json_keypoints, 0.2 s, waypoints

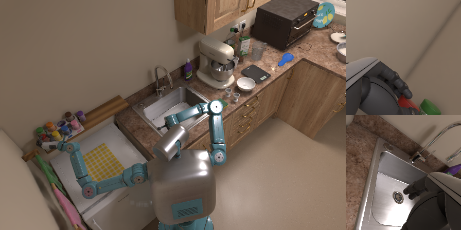R 410 3 1074, 0 0 -100, 100 0 0, 96, tips 15 -12 123, 21 106 124, 4 106 125. L 441 795 1186, 85 51 -10, 49 -85 -19, 23, tips 15 -24 125, 21 -54 123, 3 -69 126. Base. Camera -638 98 2399, 65 -8 -75, -19 -98 -6
{"right": {"points": [409.7, 2.6, 1193.5, 351.7, 2.7, 1073.5, 467.7, 2.7, 1073.5], "thumb": [15.0, -12.0, 123.1], "index": [21.2, 105.6, 124.3], "middle": [4.0, 106.3, 125.3]}, "left": {"points": [338.6, 732.8, 1198.2, 451.3, 776.3, 1182.0, 430.2, 812.8, 1190.1], "thumb": [14.9, -23.7, 125.0], "index": [20.8, -54.3, 122.9], "middle": [3.4, -68.9, 125.7]}, "base": [0.0, 0.0, 0.000]}

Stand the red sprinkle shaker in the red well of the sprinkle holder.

{"right": {"points": [409.6, 2.5, 1193.5, 351.6, 2.7, 1073.6, 467.6, 2.6, 1073.5]}, "left": {"points": [337.6, 732.5, 1194.2, 446.7, 782.3, 1179.4, 433.0, 806.1, 1184.7], "thumb": [14.7, -35.7, 122.7], "index": [20.6, -54.5, 122.6], "middle": [4.7, -57.1, 121.6]}, "base": [0.0, -0.1, 0.000]}
